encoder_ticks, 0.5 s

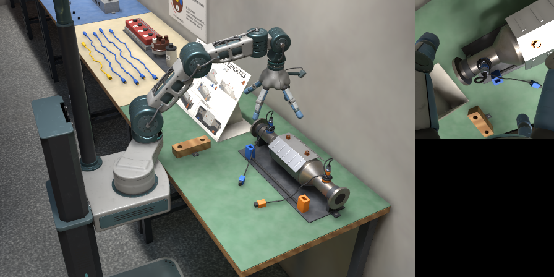R joints -56 67 35 53 0 92 147, 609 48 210, 0 0 -100, -93 -37 0, 160, tips 0 -94 157, 124 0 138, 0 94 158, -124 0 138. Torso joints 580. Base. Camera -210 -1246 1118, 33 75 -57, 92 -40 0
1416,2805,2444,2656,2050,3092,3721,160,0,-94,157,124,0,138,0,94,158,-124,0,138,580,0,0,2048

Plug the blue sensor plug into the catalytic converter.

1435,2788,2437,2662,2024,3093,3636,160,0,-94,157,124,0,138,0,94,157,-124,0,138,580,0,0,2048
